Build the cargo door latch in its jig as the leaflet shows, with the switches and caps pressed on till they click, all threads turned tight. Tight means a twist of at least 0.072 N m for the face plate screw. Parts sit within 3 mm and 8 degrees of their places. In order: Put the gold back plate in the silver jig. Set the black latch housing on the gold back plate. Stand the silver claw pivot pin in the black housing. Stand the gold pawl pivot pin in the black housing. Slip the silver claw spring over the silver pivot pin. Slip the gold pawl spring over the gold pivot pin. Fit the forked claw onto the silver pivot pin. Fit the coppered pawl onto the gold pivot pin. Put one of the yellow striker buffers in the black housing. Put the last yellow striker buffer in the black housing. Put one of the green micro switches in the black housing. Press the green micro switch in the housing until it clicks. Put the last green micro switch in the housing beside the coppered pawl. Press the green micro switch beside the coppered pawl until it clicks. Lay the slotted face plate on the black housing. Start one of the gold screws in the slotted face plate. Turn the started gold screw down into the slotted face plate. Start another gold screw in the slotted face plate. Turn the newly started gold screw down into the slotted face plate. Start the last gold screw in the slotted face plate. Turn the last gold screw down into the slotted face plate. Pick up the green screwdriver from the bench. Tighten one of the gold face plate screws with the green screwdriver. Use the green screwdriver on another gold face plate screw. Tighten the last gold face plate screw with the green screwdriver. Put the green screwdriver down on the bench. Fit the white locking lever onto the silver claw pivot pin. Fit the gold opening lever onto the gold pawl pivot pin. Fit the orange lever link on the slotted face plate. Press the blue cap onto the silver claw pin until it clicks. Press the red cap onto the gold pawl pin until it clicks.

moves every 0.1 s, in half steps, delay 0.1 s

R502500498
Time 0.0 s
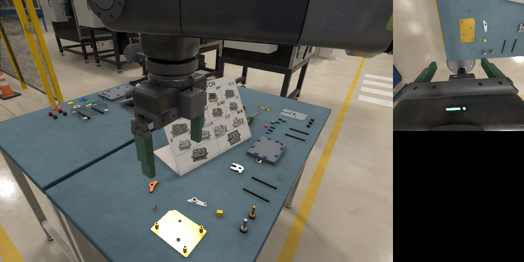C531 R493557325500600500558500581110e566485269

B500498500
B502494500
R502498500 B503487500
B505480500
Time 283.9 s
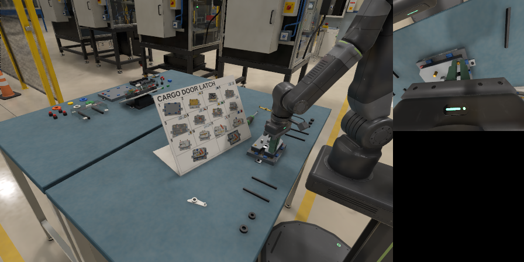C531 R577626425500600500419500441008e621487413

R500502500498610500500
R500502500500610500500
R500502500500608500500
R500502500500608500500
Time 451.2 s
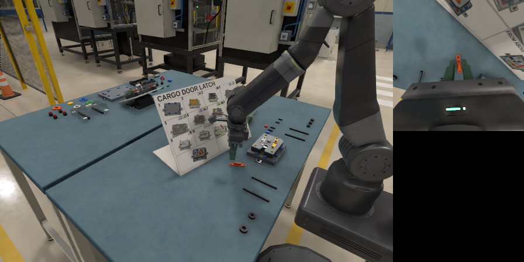C531 R537628417500600500509500600018e580493389

R528522497500498500500
R525524497
R516524498
R508520499
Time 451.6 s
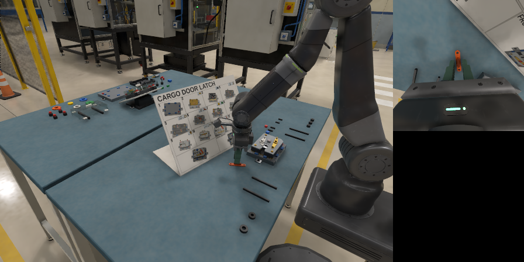C531 R542634416500600500508500600018e577494390

R502510500
R500502500
hold
R502498500500500500482
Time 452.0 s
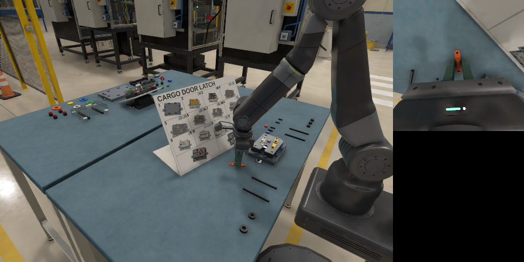C531 R542636416500600500509500600018e576495390

hold
hold
hold
hold
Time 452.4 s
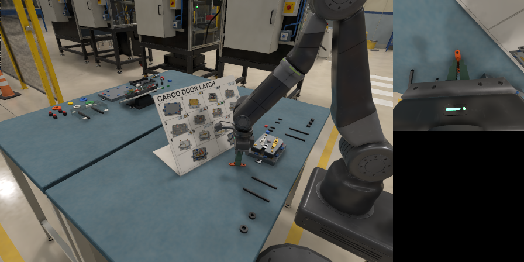C531 R543636417500600500508500600005e576495390

hold
R502476498
R502450500
R506428503
R515422510
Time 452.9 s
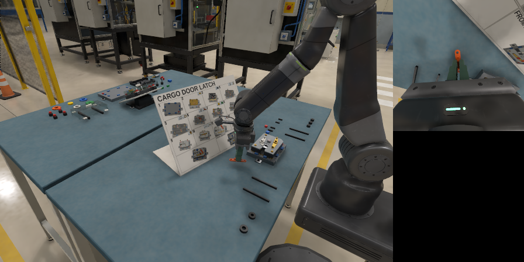C531 R543629417500600500508500600005e581492389

R541438533
R566462554
R581482568
R586494572
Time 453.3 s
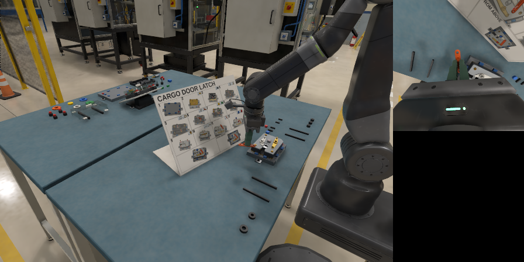C531 R555617427499600499509501600005e599486389

R586500572
R585500570
R575500563
R563502551
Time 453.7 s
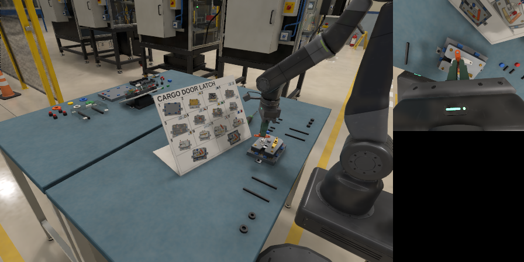C531 R573616442499600499509501600005e605486394

R543510533
R522518517
R509514507
hold
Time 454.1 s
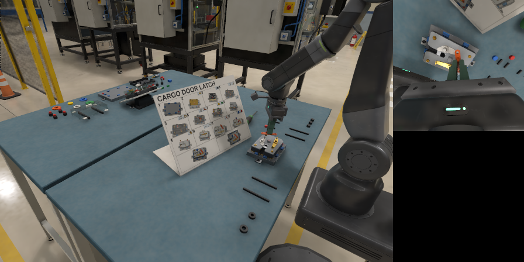C531 R579619447500600500509500600005e604486397

hold
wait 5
R502502498
R504504498
R508504499
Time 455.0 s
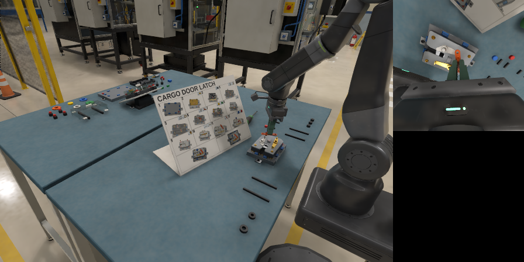C531 R579619447500600500508500600005e604487398

R508504497
R508504497
R508504497
R508506499
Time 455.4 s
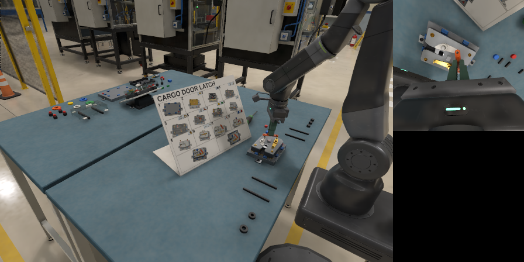C531 R581620447500600500509500600005e604487398

R504508498
R500510498
R500510498
R500510500
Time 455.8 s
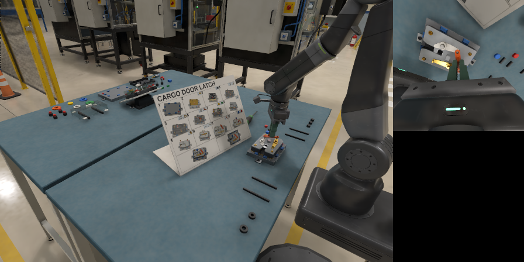C531 R582622447500600500509500600005e603487399

R500510500
R500508500
hold
hold
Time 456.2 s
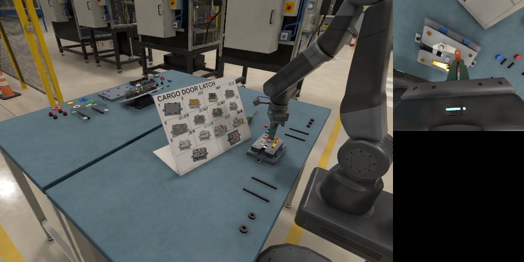C531 R582624447500600500509500600005e602488401

R500500500
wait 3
R500500498500500500510
R500500498500500500505
hold
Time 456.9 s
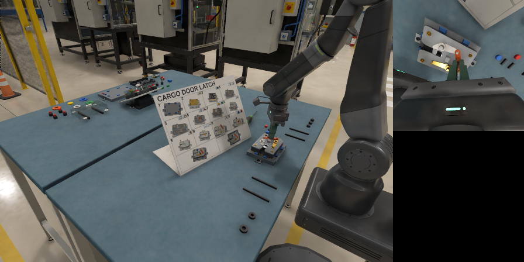C531 R581624447500600500508500600005e602488401

hold
hold
hold
hold
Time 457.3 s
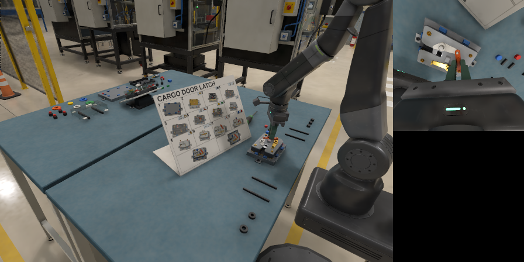C531 R581624447500600500508500600010e602488401

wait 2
R502472502500506500500
R505450511500516500503
R509460529500544500500
R513482548500572500507
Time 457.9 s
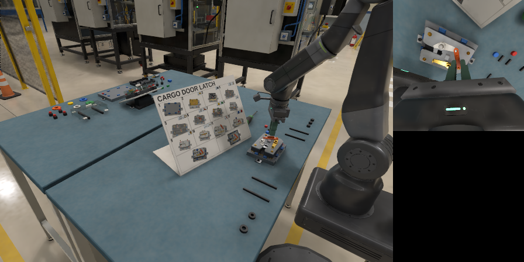C531 R582619448500600500514500599010e605486398

R514496558500584500500
R516498558500584500505
R516500556500584500500
R516500556500584498503
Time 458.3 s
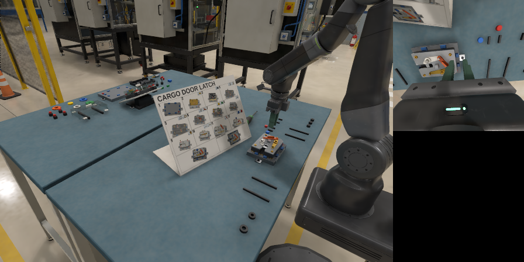C531 R585616462499600500573501568020e605488405

R516500556500586498500
R516500558502586500504
R514502556502584500500
R514510554500582500500
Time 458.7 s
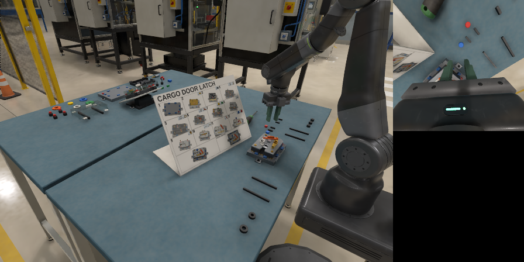C531 R588617475500600500600500510027e604491414

R511534544500568500500
R509558531502548500500
R504558515502524500500
R502542502
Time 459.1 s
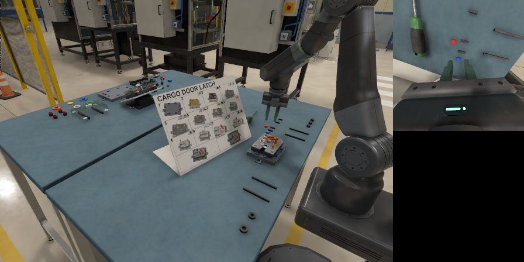C531 R590624483500600500594500467027e601496423

R500520498
hold
hold
hold
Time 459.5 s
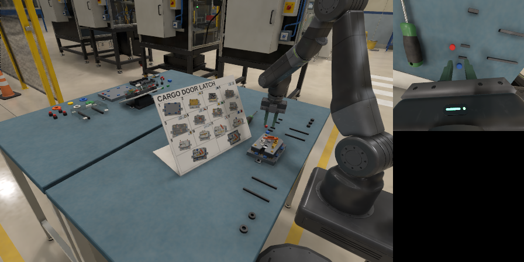C531 R591630484500600500593500465027e600498427

R500498496
hold
R499498494
hold
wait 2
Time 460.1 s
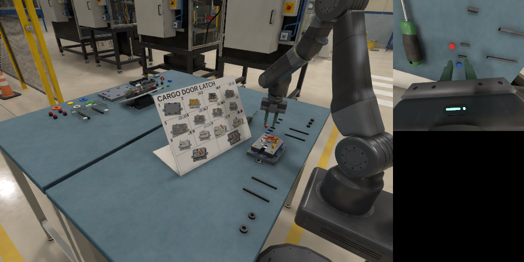C531 R590630483500600500594501465027e600498427

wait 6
R502498500
hold
R500500498
hold
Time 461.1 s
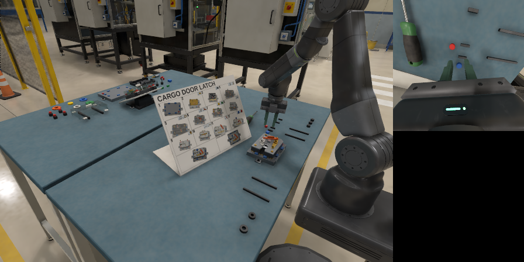C531 R591630484500600500594501465027e600498427

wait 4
R500498498
hold
hold
R494512481
R490526465
R491532471
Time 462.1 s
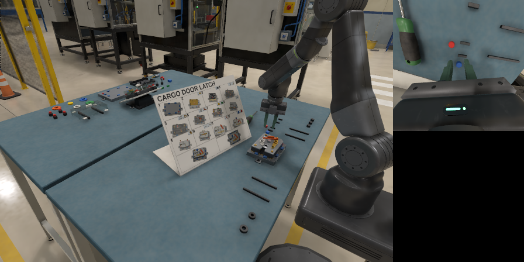C531 R589633480500600500594500465027e598499427

R496530485
R499518494
hold
hold
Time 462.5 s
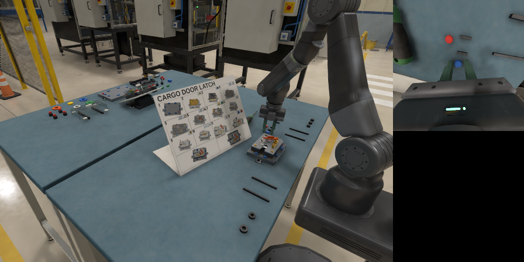C531 R589637478500600500594500465027e596500429

R500500498500500500473
hold
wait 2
R500498498
hold
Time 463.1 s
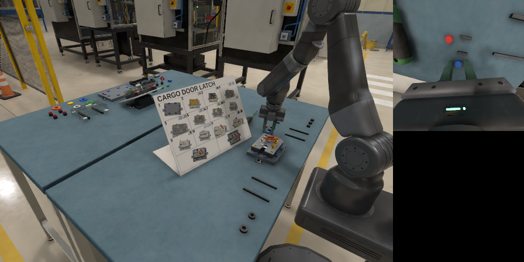C531 R589637478500600500594500465027e596500429

hold
hold
hold
hold
R500472498
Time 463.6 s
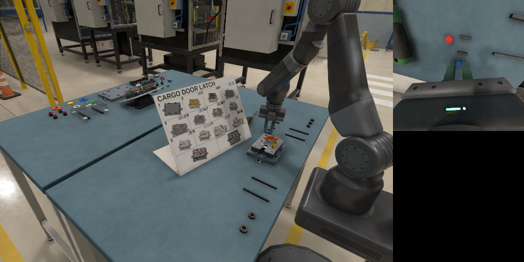C531 R589637478500600500594500465016e596500429

R500446496
R497426490500492500500
R490420481500480500500
R478436461500456498500
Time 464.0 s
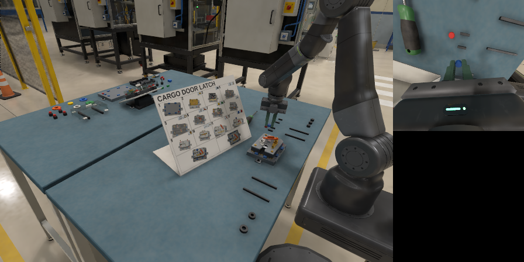C531 R588625477499600500595501469016e600495422

R468464442500432498500
R463484433500422500500
R463494433498422500500
R463498433498422500500
